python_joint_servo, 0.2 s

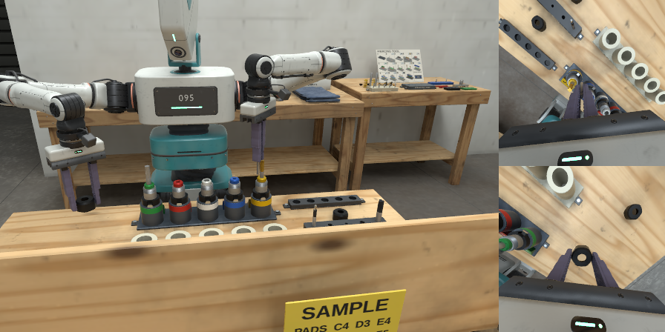R joints 112 57 -106 109 -78 89 -162, 432 -274 136, 0 0 -100, 53 -84 0, 50. L joints 129 50 -106 120 -63 91 -62, 359 204 216, 0 1 -100, 79 -61 0, 7. Torso joints 328. Base. Camera 1347 31 611, -91 14 -39, 14 99 1
right.servo_j([1.960, 0.990, -1.857, 1.895, -1.360, 1.548, -2.835])
right.gripper.move(0.050)
left.servo_j([2.245, 0.881, -1.853, 2.088, -1.092, 1.593, -1.081])
left.gripper.move(0.007)
torso.move(0.328)
base.move(0.000, 0.000, 0.000)

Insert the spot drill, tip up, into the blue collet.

right.servo_j([1.961, 0.991, -1.856, 1.895, -1.358, 1.549, -2.835])
right.gripper.move(0.039)
left.servo_j([2.232, 0.775, -1.811, 2.124, -1.053, 1.536, -0.949])
left.gripper.move(0.000)
